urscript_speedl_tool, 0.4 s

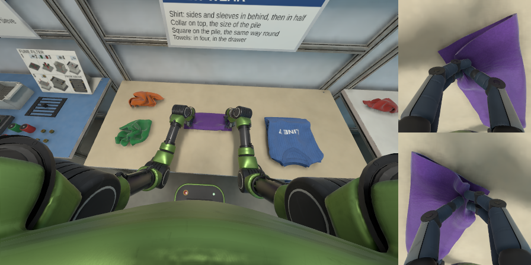R 203 820 481, -1 100 0, 45 0 -89, 1, tips 0 -10 145, 12 7 146, -12 8 146. L -63 820 490, 0 100 -1, 55 0 84, 0, tips 0 5 144, 12 3 143, -12 -7 146. Base. Head 3 63. Camera 1645, 0 89 45, 100 0 0

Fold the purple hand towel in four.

speedl(in_tool([0.002, 0.010, -0.001, 0.00, 0.00, 0.00]), a=5) # right
rq_move(170) # right
set_thumb([0.000, -0.126, 0.045]) # right
set_index([0.000, 0.114, 0.030]) # right
set_middle([0.000, 0.108, 0.029]) # right
speedl(in_tool([0.001, -0.008, -0.002, 0.00, 0.00, 0.00]), a=5) # left
rq_move(171) # left
set_thumb([0.000, 0.133, 0.048]) # left
set_index([0.000, -0.119, 0.029]) # left
set_middle([0.000, -0.118, 0.032]) # left
set_base([0.000, 0.000, 0.000])
set_head([0.00, 0.00])
